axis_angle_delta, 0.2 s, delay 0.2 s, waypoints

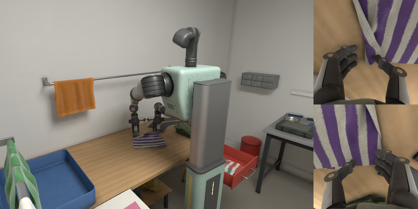R 557 -114 816, 4 3 -100, 94 -33 3, 46, tips 0 -32 145, 23 31 146, 0 32 146, -23 31 147. L 636 55 812, -3 -4 -100, -90 45 0, 42, tips 0 31 145, 23 -29 146, 0 -29 147, -23 -29 146. Base. Camera -720 741 1550, 79 -53 -30, -55 -83 1

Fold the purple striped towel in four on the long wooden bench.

right position: -0.4 0.1 -2.0; rotation: -0.44 -0.02 -0.90 1.3; gripper: 4.6; thumb: 0.0 -0.1 0.0; index: 0.0 0.0 0.0; middle: 0.0 0.0 0.0; ring: 0.0 0.0 0.0
left position: 0.2 -0.1 -1.4; rotation: 0.73 0.69 0.03 1.5; gripper: 4.2; thumb: 0.0 0.0 0.0; index: 0.0 0.0 0.0; middle: 0.0 0.0 0.0; ring: 0.0 -0.1 0.0
base: 0.0 0.0 0.0
